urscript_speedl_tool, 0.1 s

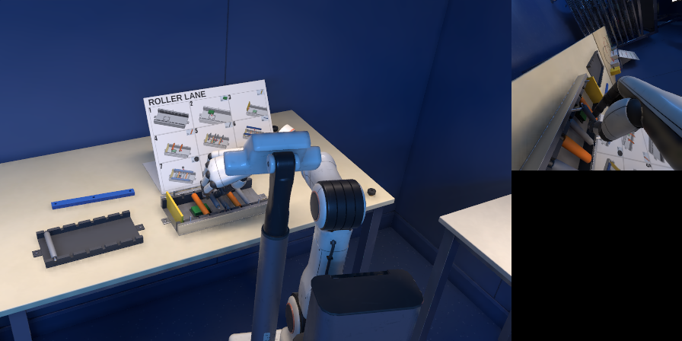R -60 992 1368, -35 84 41, -88 -15 -45, 1, tips 21 50 177, 23 82 178, 9 63 92, -15 60 82, -31 58 74. Base. Camera 1054, 4 55 84, 100 -7 0

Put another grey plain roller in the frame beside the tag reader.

speedl(in_tool([0.011, 0.000, 0.020, 0.00, 0.00, 0.00]), a=5)
rq_move(255)
set_thumb([0.000, 0.000, 0.000])
set_index([0.000, 0.000, 0.000])
set_middle([0.000, 0.000, 0.000])
set_ring([0.003, -0.002, 0.012])
set_little([0.000, 0.000, 0.000])
set_base([0.000, 0.000, 0.00])
